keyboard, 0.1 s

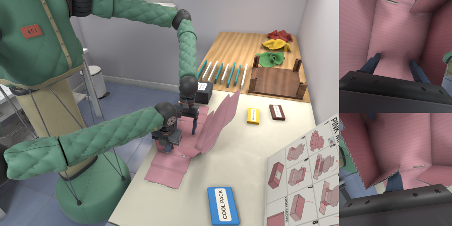R -46 669 632, -1 99 15, 94 6 -35, 0. L 28 681 760, -12 94 -32, -93 0 36, 80. Base. Camera 699, -4 61 79, 100 6 0

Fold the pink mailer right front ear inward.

R> a5 w14 j1
